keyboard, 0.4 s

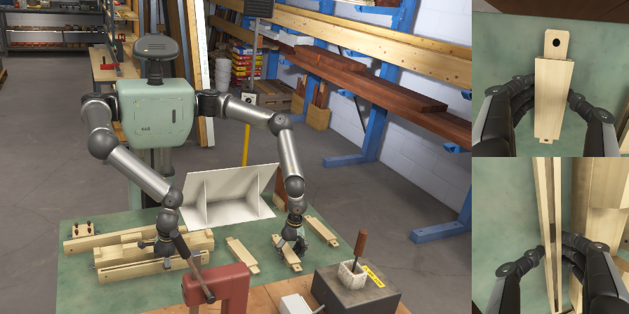R -191 988 1101, -10 97 24, -35 -26 90, 20, tips 0 -17 144, 23 22 147, 0 21 146, -23 21 146. L 288 1011 1210, 0 100 0, -94 0 -34, 43, tips 0 31 145, 23 -29 146, 0 -29 146, -23 -29 146. Base. Camera 1033, 3 44 90, 100 -7 0

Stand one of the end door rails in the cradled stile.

R> a3 f1 s2 k3 l1 z4 thumb 0 -6 1 index 0 5 1 middle 0 5 1 ring 0 4 1 L> x15
